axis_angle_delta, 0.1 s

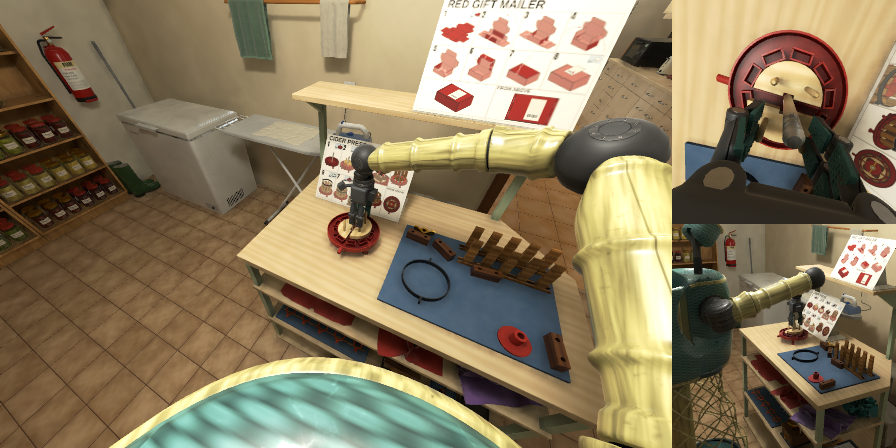R 758 162 135, 0 0 -100, 99 -15 0, 60. Base. Camera 128 28 712, 68 25 -70, 34 -94 0

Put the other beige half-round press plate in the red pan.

position: 0.1 0.4 -0.1; gripper: 5.0
